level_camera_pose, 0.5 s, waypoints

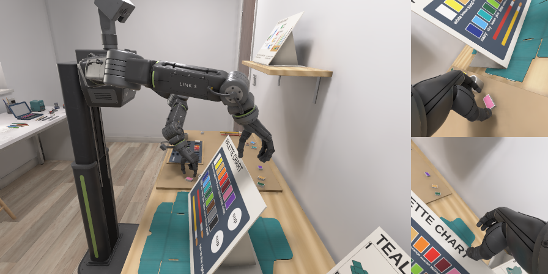R 136 273 582, -16 99 1, 97 15 20, 47, tips 13 9 104, 18 69 105, 3 69 105, -11 69 102, -23 71 91. L -57 515 890, 0 100 0, -88 -1 47, 25, tips 12 -13 105, 12 -65 106, 5 -37 62, -8 -34 55, -18 -33 50. Base. Camera 563, 1 36 93, 100 -3 0
R534568396484599501597515520047t500500500i500500500m500500500r500500500l500500500 L486629472500600500412499547025t500500500i500500500m500500500r500500500l500500500 B500500500

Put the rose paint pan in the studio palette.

R534568396484599501597515520046r500501500 L486635473500600500412500547002t500492500i501513500m500500499l500500499
